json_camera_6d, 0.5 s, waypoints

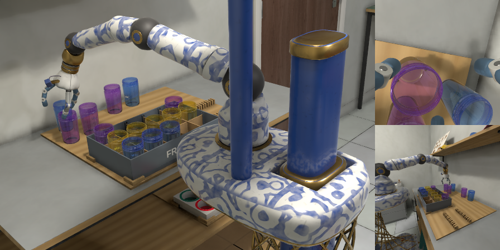R -456 -62 1717, -32 85 42, -44 -52 73, 92, tips 0 -54 146, 46 27 146, -47 27 146. Base. Camera 803, -5 -90 -43
{"arm": {"position": [-0.456, -0.062, 1.717], "rotation": [-0.840, -0.048, -0.541, -0.440, -0.524, 0.729], "gripper": 0.092, "thumb": [0.000, -0.054, 0.146], "index": [0.046, 0.027, 0.146], "middle": [-0.047, 0.027, 0.146]}, "base": [0.000, 0.000, 0.000]}

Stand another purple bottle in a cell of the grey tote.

{"arm": {"position": [-0.454, -0.039, 1.728], "rotation": [-0.840, -0.048, -0.541, -0.440, -0.524, 0.729], "gripper": 0.065, "thumb": [0.000, -0.042, 0.147], "index": [0.036, 0.021, 0.146], "middle": [-0.037, 0.021, 0.146]}, "base": [0.000, 0.000, 0.000]}
